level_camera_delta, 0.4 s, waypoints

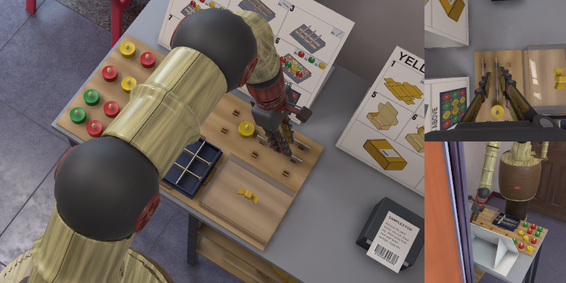R 230 1284 508, 31 93 -19, -52 0 -85, 20. Camera 1347, 4 93 37, 100 -5 0

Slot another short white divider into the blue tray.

R495524499500500500480
